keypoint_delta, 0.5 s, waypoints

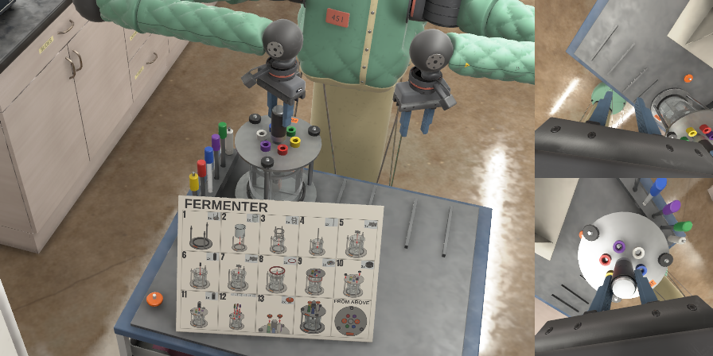R 54 1037 1324, 0 100 0, -69 0 73, 37. L 357 1015 1261, 0 100 0, -98 0 -22, 40. Base. Camera 1304, 2 68 73, 100 -2 0

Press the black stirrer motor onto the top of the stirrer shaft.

R499498498476500528527499475 L499500498 B500500500
